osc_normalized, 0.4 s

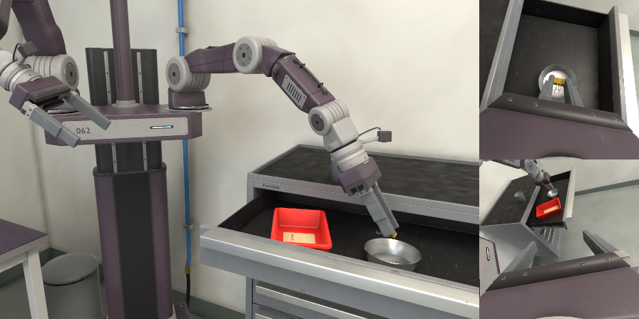R 372 -80 274, 29 74 -61, 88 -46 -12, 110. L 623 501 85, 43 35 -83, 63 -78 0, 24. Camera 1178 -6 403, -92 30 -25, 31 95 0

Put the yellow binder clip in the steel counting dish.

[0.000, 0.000, 0.000, 0.000, 0.000, 0.000, -1.00, 0.043, 0.003, -0.276, 0.012, -0.003, 0.000, 0.63]
